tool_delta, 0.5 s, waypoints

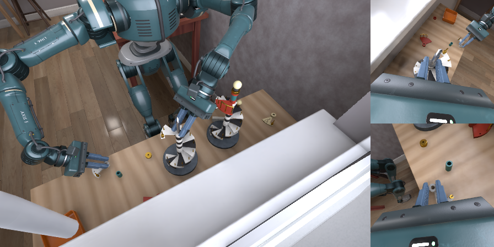R -305 652 274, 70 70 14, 19 0 -98, 18. L -22 471 300, -48 70 -53, -74 0 67, 18. Base. Camera 677, -1 82 57, 100 1 0

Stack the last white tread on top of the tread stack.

R500500500500500500482 L496500504500500500482 B500500500
